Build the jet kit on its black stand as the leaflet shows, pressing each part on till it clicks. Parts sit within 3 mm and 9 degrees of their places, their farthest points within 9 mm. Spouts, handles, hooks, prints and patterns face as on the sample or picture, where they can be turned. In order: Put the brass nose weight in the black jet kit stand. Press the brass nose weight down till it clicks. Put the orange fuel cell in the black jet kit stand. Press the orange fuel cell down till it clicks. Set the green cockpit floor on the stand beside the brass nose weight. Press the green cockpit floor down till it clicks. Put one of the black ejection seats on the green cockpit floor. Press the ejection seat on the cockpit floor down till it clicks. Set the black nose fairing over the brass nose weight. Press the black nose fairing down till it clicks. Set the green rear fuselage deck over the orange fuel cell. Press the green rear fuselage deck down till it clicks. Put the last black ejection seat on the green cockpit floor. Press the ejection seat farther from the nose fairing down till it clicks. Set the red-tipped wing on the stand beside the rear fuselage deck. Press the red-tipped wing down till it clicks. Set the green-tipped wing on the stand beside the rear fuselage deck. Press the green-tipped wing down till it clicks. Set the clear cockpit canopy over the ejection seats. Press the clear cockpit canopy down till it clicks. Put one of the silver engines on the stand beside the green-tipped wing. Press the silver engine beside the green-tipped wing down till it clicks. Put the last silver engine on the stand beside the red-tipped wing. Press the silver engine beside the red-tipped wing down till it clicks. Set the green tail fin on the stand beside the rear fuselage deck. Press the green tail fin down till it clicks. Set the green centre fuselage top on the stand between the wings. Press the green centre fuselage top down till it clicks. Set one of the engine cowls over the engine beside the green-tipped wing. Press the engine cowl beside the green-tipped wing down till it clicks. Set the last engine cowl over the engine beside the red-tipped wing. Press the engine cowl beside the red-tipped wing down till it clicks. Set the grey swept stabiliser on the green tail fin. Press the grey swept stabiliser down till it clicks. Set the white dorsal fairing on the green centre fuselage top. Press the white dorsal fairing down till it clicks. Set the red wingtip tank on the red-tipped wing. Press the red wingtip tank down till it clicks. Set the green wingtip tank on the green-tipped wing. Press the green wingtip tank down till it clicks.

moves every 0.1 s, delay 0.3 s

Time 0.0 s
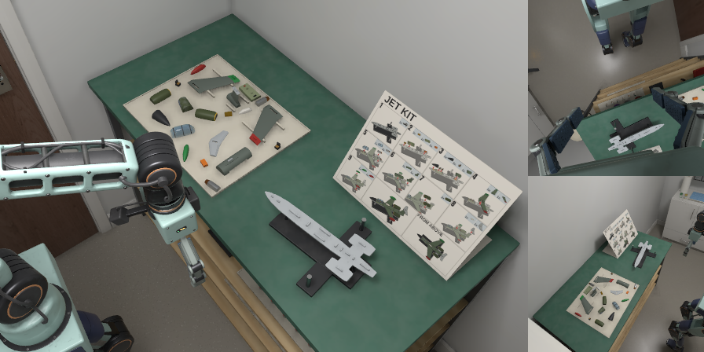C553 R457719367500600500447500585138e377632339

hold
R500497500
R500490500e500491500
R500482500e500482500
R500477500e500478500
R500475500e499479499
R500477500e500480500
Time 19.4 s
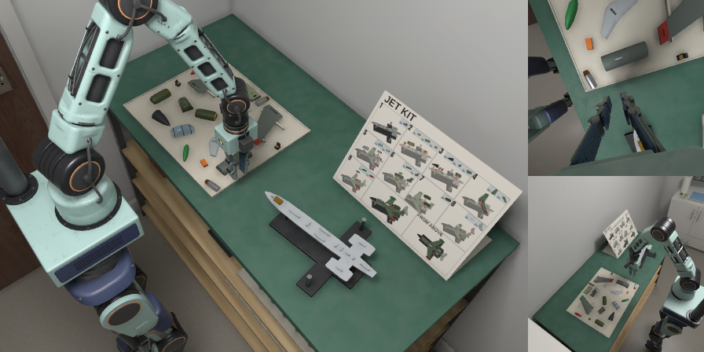C553 R478778466500600501579500561023e437633451

R469508524500504500500
R480505516500502501500
R490503509
hold
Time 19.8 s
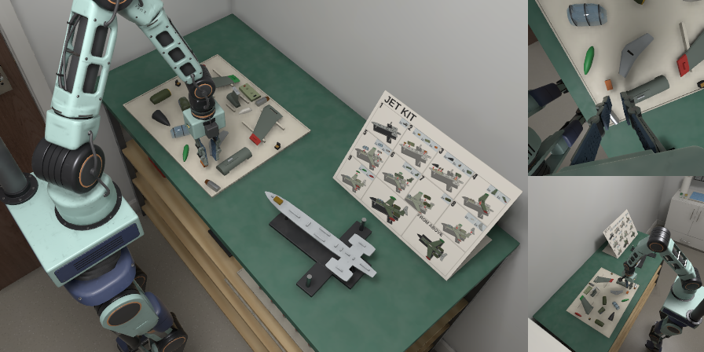C553 R458784482501600500586499551023e424635463

hold
hold
hold
R500505500
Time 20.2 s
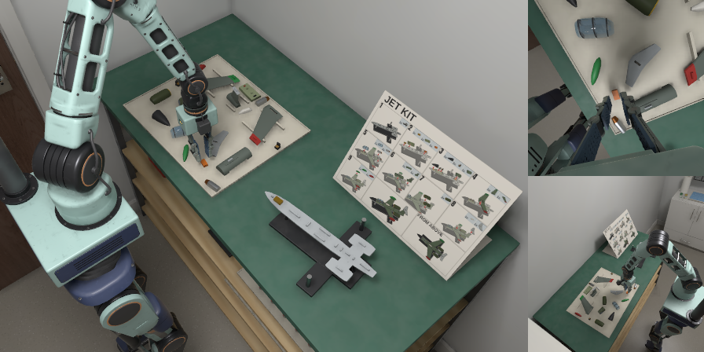C553 R454785485500600500587500550023e421637466

R500511499
R500515499
R501515500501499500500
R500512500
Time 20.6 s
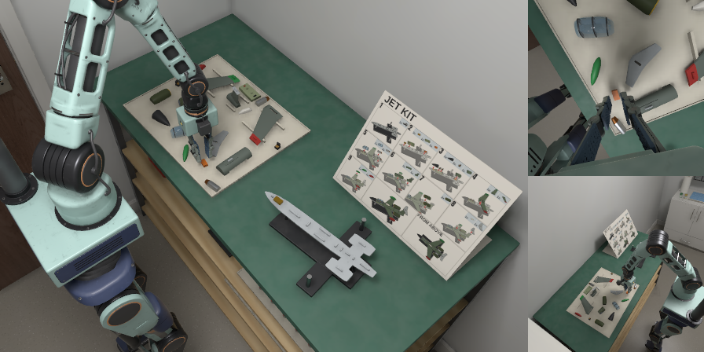C553 R454786485500600500586500550023e421637466

R500507500
hold
hold
R501500500
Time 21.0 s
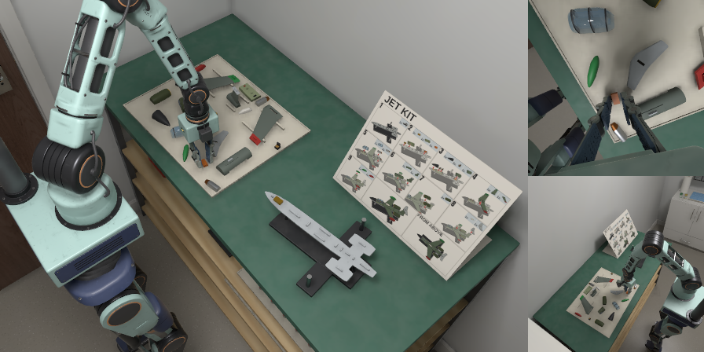C553 R454792484500600500586500551023e426641468

hold
hold
hold
R500500500500500500488
hold
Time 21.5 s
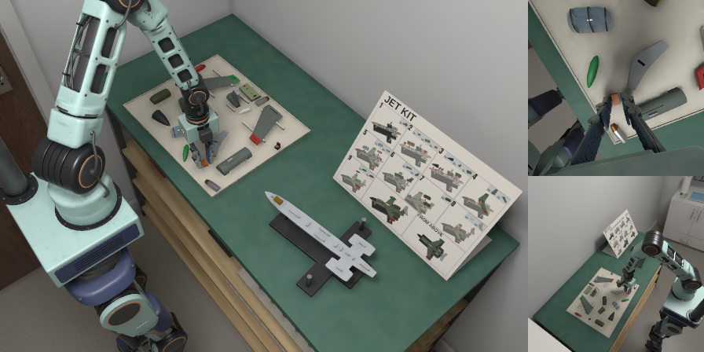C553 R454792484500600500586500551023e427641468

hold
hold
hold
hold
R500499500
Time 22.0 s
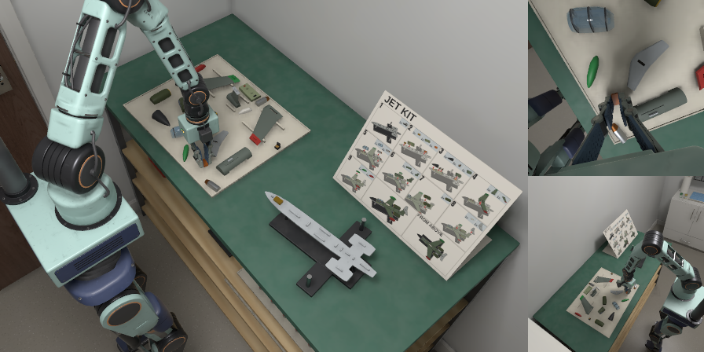C553 R454792484500600500586500551014e427641468

R500496500
R500490500
R501483499
R508476492500499500500
R521469482500498500500
R534469471500498500500
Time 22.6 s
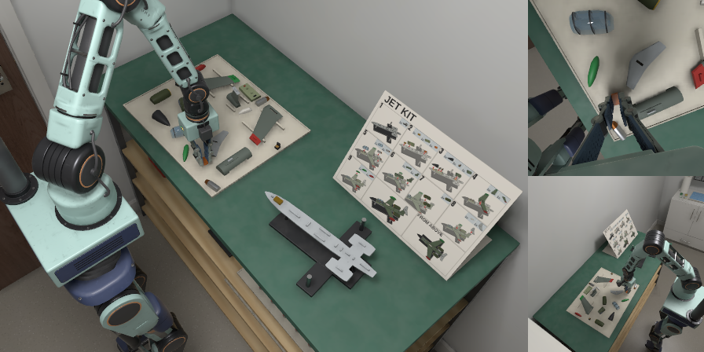C553 R454789484500600501586500551014e425640468

R544476463499497500500
R549483458499496500500
R550488457499496500500
R551491455500496500500
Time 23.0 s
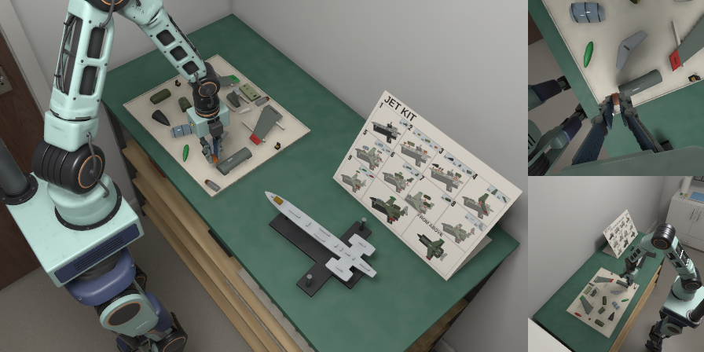C553 R465777475500600501585499553014e424632458

R550494457500495500500
R550496457499495500500
R551497456499495499500
R552498456500495499500
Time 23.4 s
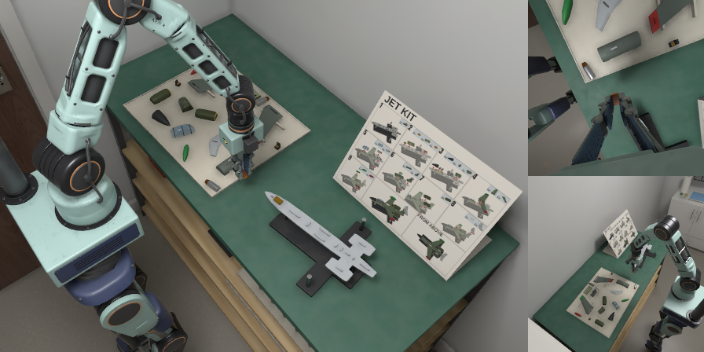C553 R487771456500600501581500559014e435631448

R551498456500495499500
R550499456499495499500
R550500457499495499500
R551500457500495499500
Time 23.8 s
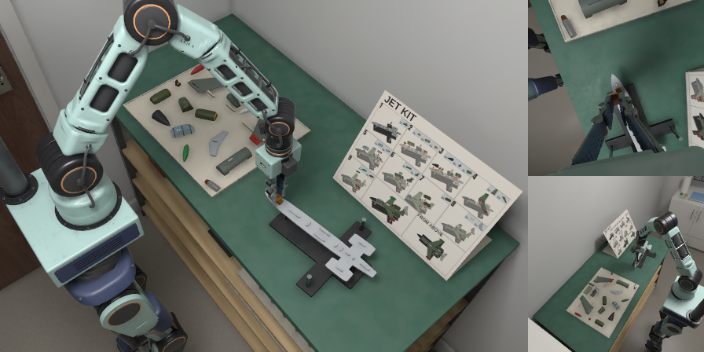C553 R509770437500600501576500565014e448636440

R551501457500496499500
R548503458500497499500
R545505461500497499500
R535506470
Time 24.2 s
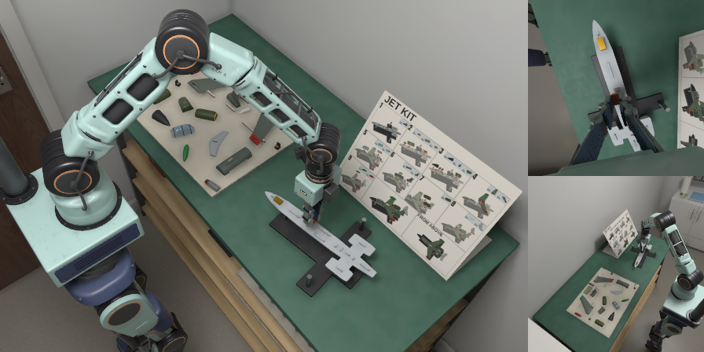C553 R531770418500600500571500570014e462644431

R523508481500499499500
R513507491
R505503497
hold
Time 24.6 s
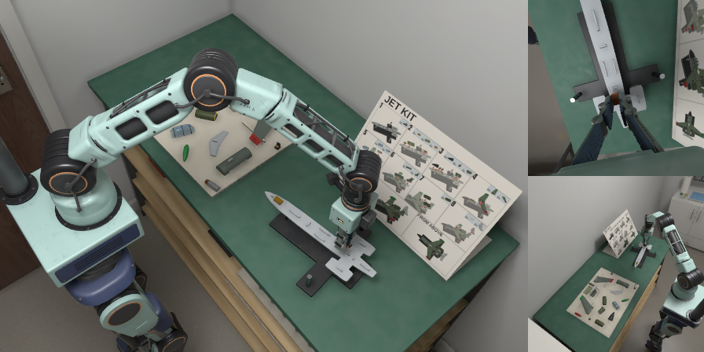C553 R548772403499600500569500573014e475657422

hold
hold
hold
R501503500
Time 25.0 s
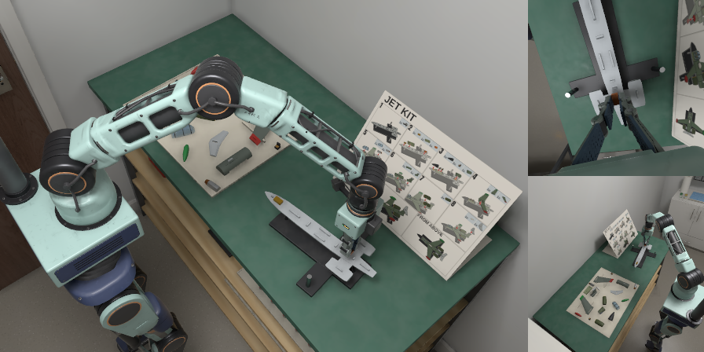C553 R551773401500600500568500573014e477661420

R501506500500499500500
R501509501
R501509501
R501507500
R500504499
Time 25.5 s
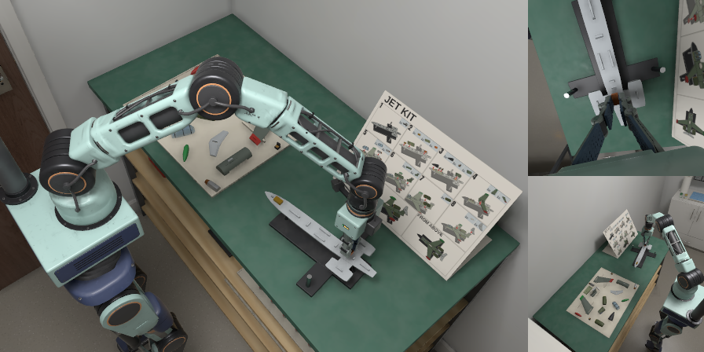C553 R551775402500600500568500573014e477661420

R500502500
hold
hold
R500500500500500500507
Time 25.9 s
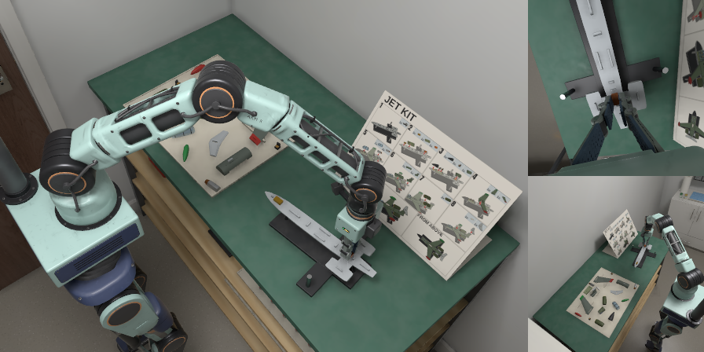C553 R551777402500600500568500574014e478663420

hold
hold
hold
R500499500
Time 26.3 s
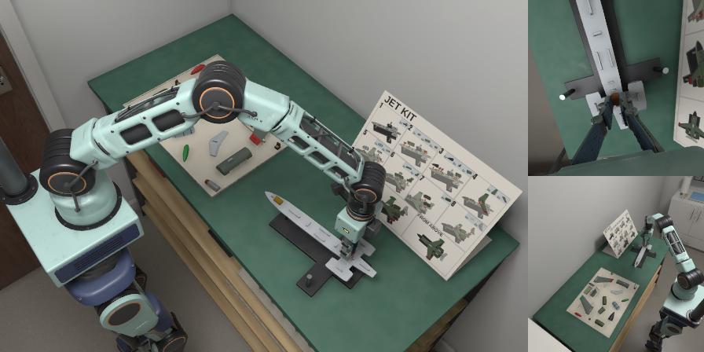C553 R551778402500600500568500574020e478663420

R500496500
R501490500500500499500
R504483500500500496500
R506486500500500494500
R505500500500500495500
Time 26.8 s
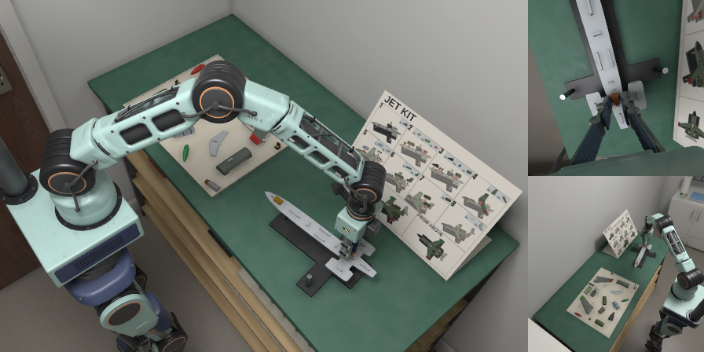C553 R551777402500600500568500574021e478663420

R503508500500500496500
R501506500
hold
R500500500
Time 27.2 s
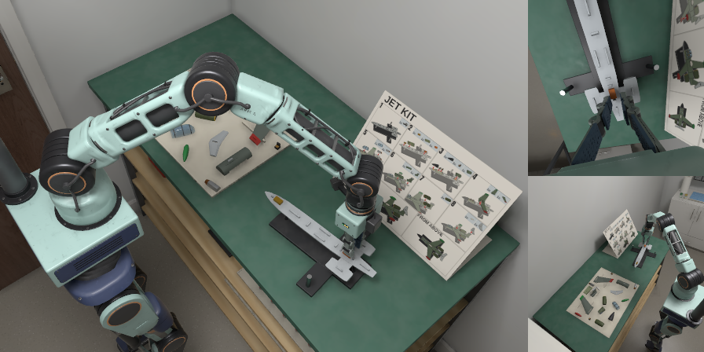C553 R553773402507600500568495574021e476659420

hold
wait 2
R500501500499500500479
R500503500
R500504500
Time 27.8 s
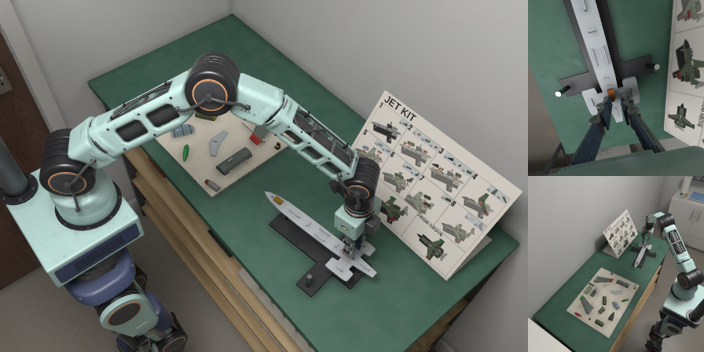C553 R553774402509600500567494574021e476658420

R500505499
R500507499
R500511500
R500514500
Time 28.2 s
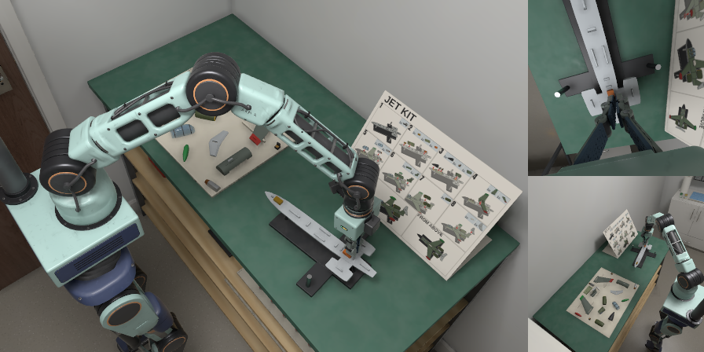C553 R553775402509600499567494574000e476659420

R500519500
R500524500
R500528500
hold
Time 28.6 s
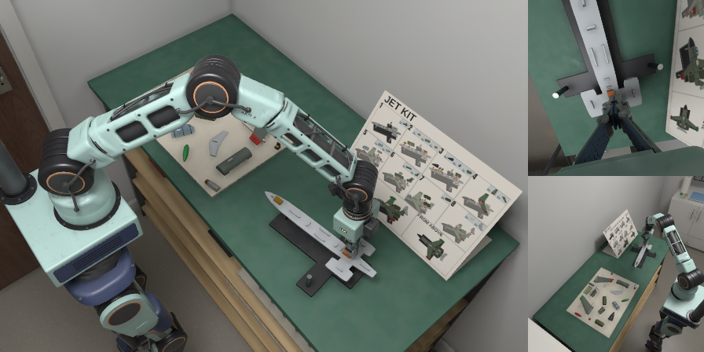C553 R553777401510600499567494574000e477660420

R500527500
R500520501
R500512501
R500506500
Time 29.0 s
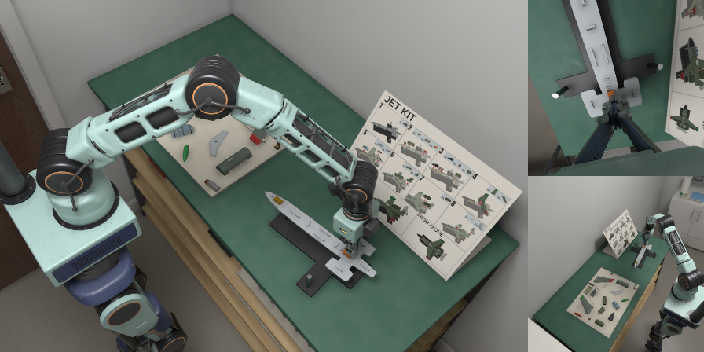C553 R553777401510600500567494574000e477661420

R500502500
R500501500
hold
hold
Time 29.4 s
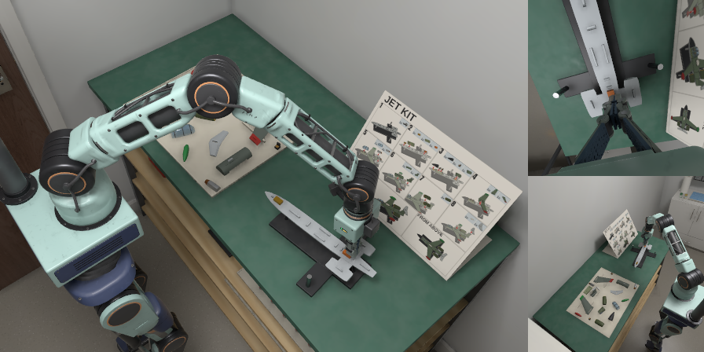C553 R553777401509600499567494574000e477660420

R500498500500500500512
R500494502500499500500
R497490509500498500500
R493489520500496500500
R487492537500493501500
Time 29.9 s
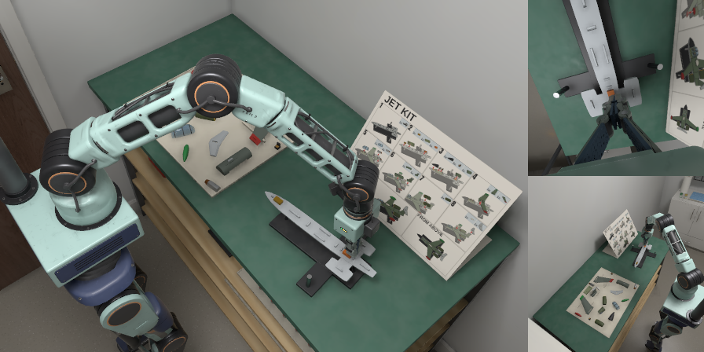C553 R553776401509600499567494574002e476660420

R481496552500490501500
R478499560500487501500
R477500561500484501500
R476501561500482502500
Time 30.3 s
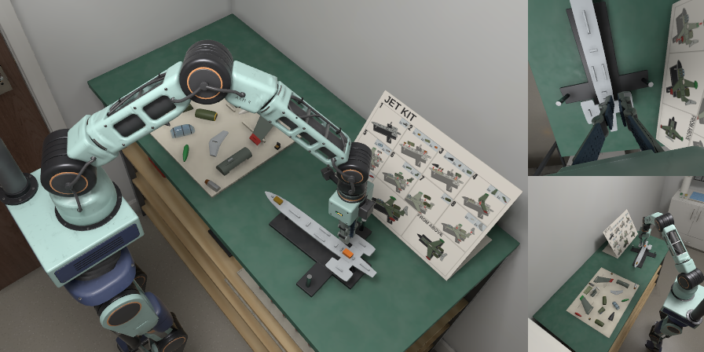C553 R549772413508600500561495579012e473655424

R477502560500482502500
R477503561500481501500
R477503562500479501500
R477503561499479502500
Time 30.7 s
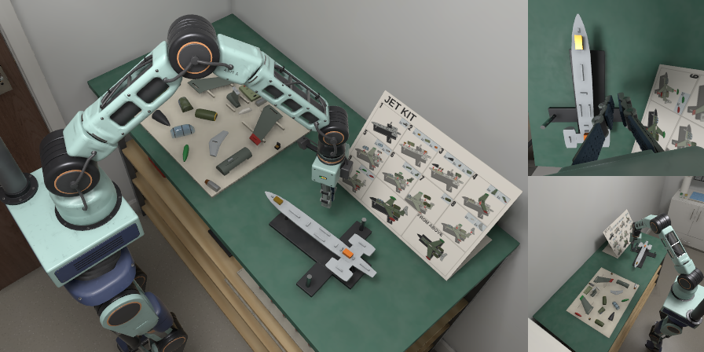C553 R539772440507600502540496592012e466650435

R477504561499479502500
R477505562500478501500
R477504561500479501500
R477504560499479501500
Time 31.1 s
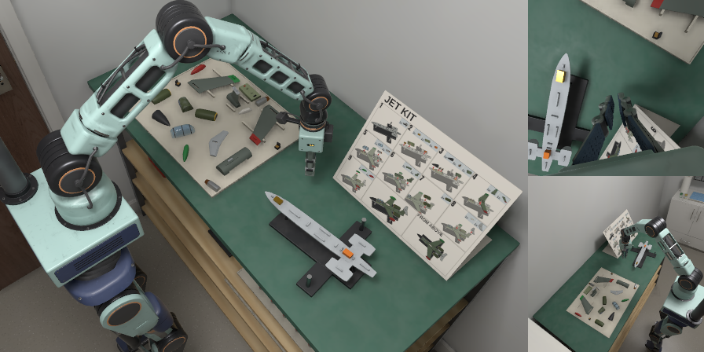C553 R529774467504600502510498599012e461649445

R476504562499479501500
R477504561500481501500
R477504560500482501500
R477504560500483501500
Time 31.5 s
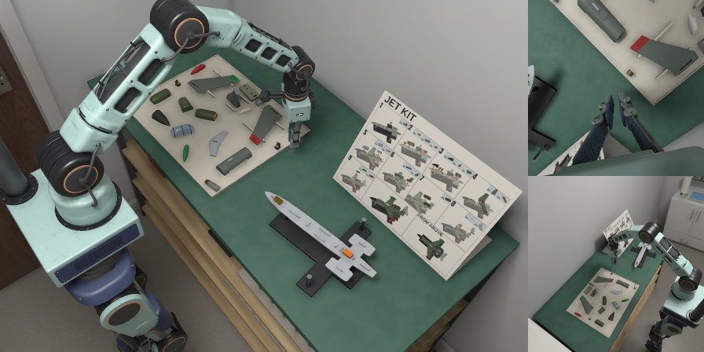C553 R519776493502600501477499597012e457653456

R478504560499484500500
R479504555500487500500
R482504548500490500500
R487503536500494500500
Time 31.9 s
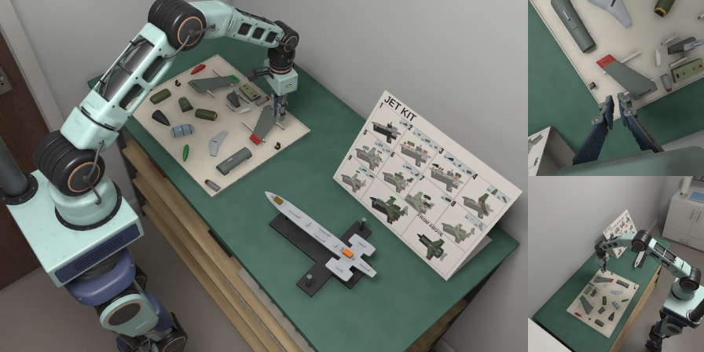C553 R509777520500600501452500588012e454661468

R491502523501496500500
R496500510501498500500
hold
hold
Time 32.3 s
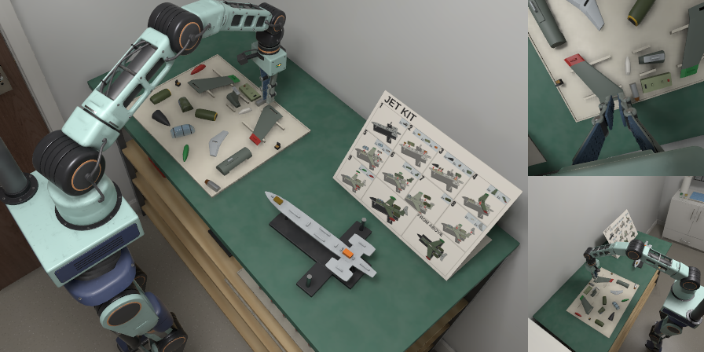C553 R502779539500600499441501581012e451672478

hold
R500500500
B500502500
B500507500
B501515500
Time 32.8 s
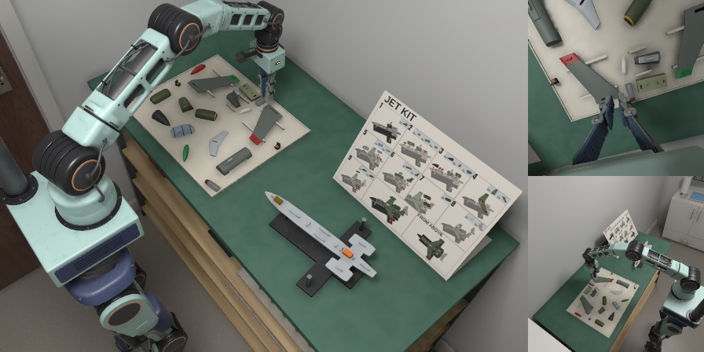C553 R501778540500600500440500580012e450674479

B502523500
B502528499
B501531499
B501532500
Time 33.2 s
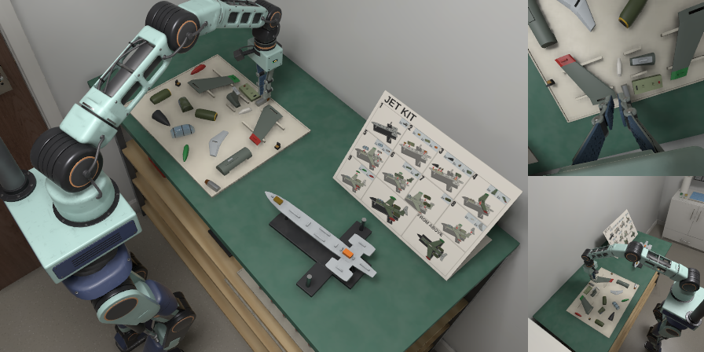C553 R499778544500600500440500580012e449674481

B502530500
B502525500
B501519499
B500512500
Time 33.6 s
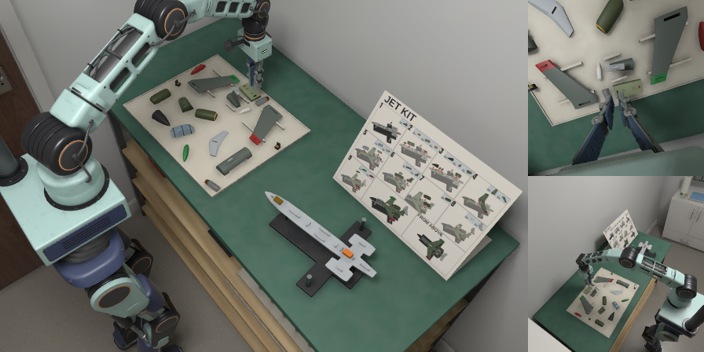C553 R491778555500600500440500580012e441674491

hold
hold
hold
hold
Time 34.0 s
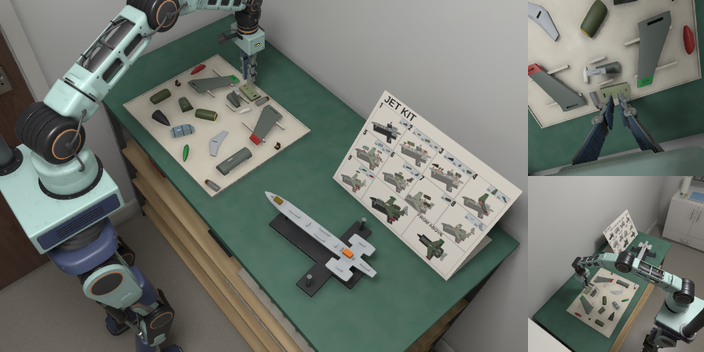C553 R486778561500600500440500580012e436674499

hold
R500502500
R500504500
R501508500
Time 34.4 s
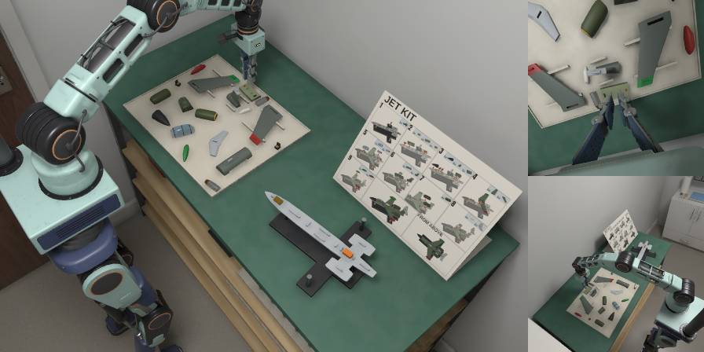C553 R487778560500600500440500580012e436674499

R501510500
R501509500
R500507500
hold
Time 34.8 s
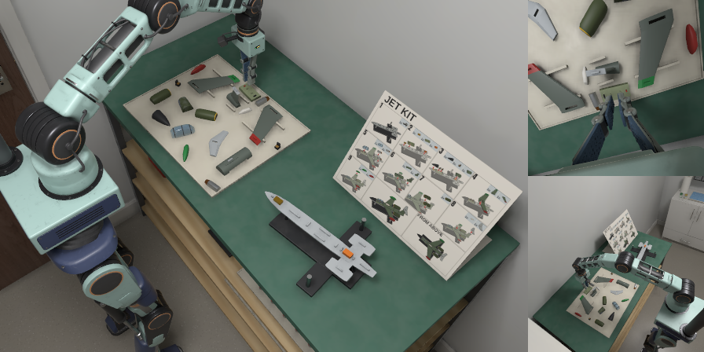C553 R487781560500600500440500580012e436675499

hold
R500500500
hold
hold
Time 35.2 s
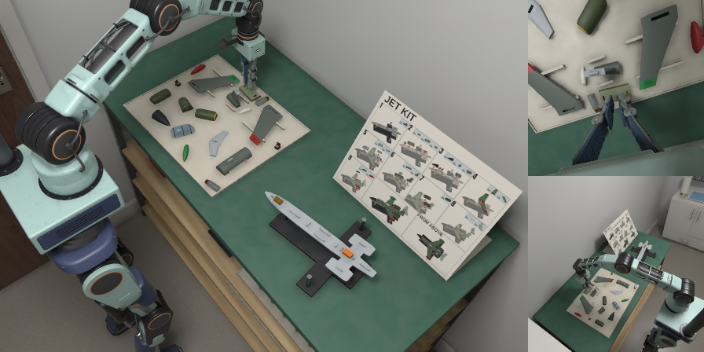C553 R487783560500600500440500580012e437676499

R500503500500500500488
R500507500
R501512500
R501515500
R501513500
R500510500
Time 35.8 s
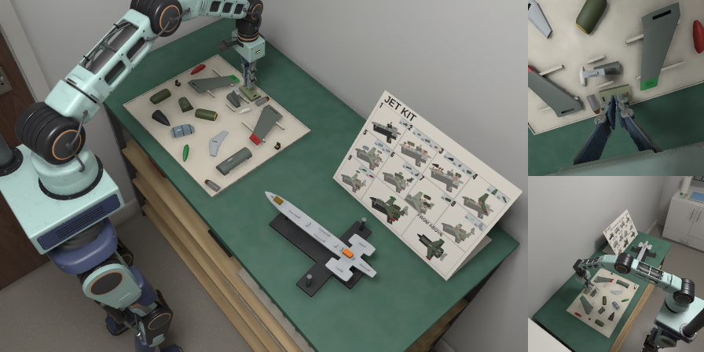C553 R487785560500600500440500580000e437677500

R500506500
hold
R500501501
R501501503
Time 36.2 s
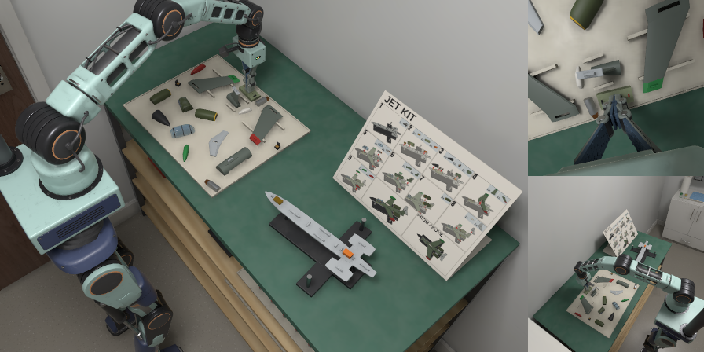C553 R487791560500600500440500580000e438681500

R502502506
R502501507
R502501506
R502501504
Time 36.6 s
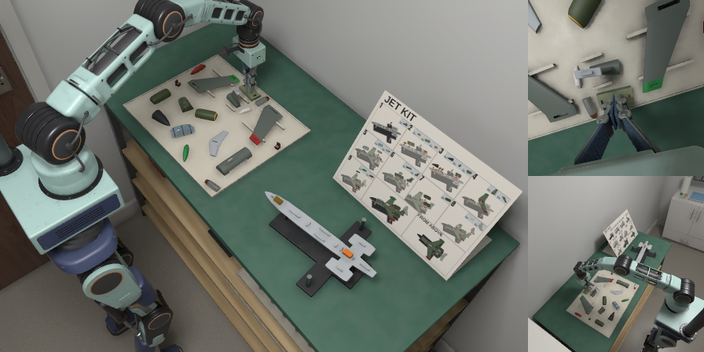C553 R488791561500600500440500580000e438682501

hold
R500501501
R500499501
R500499500
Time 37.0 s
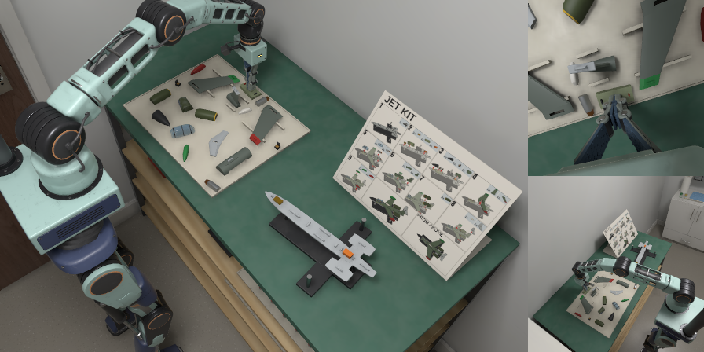C553 R488791563500600500440500580000e438685502

R500497500
R500498500
hold
hold
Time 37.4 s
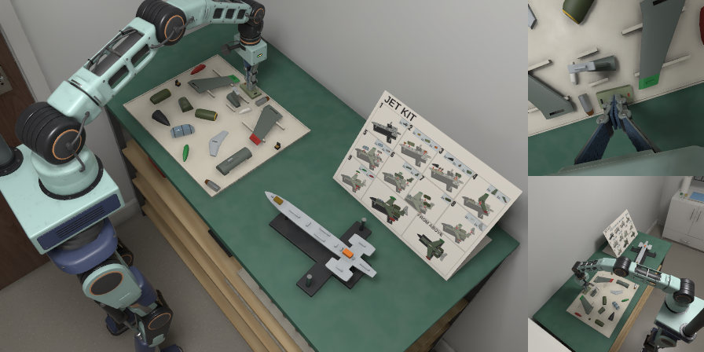C553 R488790564500600500440500580000e438685502

R500498500500500500512
R500495500500502500500
R500493500500508500500
R500493499500516500500
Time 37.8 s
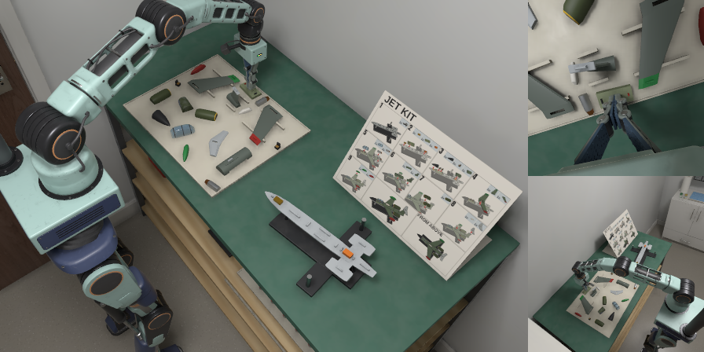C553 R488790564500600500440500580000e438685502

R500494499500526500500
R500495499500533500500
R501497498500536500500
R501498498500537500500
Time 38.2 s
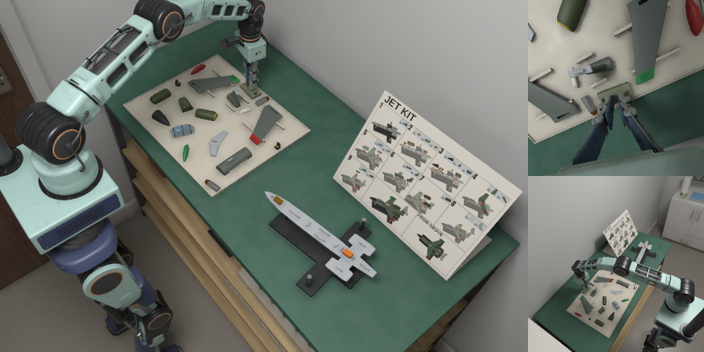C553 R488787563500600500455500589012e437683501

R500498499500537500500
R500498499499537500500
R501498498499537500500
R500498498500536500500
